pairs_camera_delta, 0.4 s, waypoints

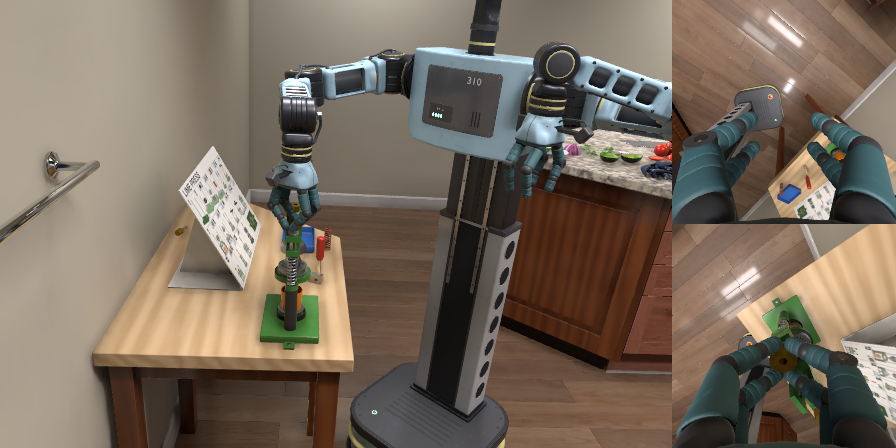R -87 -4 1075, -7 92 39, -88 -24 42, 2, tips 19 -10 129, 19 8 128, -19 7 128, -19 -8 128. L 363 -73 981, -6 92 39, -80 19 -57, 54, tips 18 35 131, 19 -35 131, -19 -36 131, -19 35 131. Base. Camera 1455, 6 -92 -39

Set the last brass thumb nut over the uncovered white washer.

R: position x=+1 y=+1 z=+1 rotation rx=+4.1 ry=-56.3 rz=-23.7 grip=+8 thumb thumb_x=+0 thumb_y=-4 thumb_z=+1 index index_x=+0 index_y=+4 index_z=+1 middle middle_x=+0 middle_y=+4 middle_z=+2 ring ring_x=+0 ring_y=-4 ring_z=+2 | L: position x=+0 y=+0 z=+0 index index_x=+0 index_y=+0 index_z=+0 middle middle_x=+0 middle_y=+1 middle_z=+0 ring ring_x=+0 ring_y=+0 ring_z=+0 | base forward=+0 left=+0 turn_left=+0.0
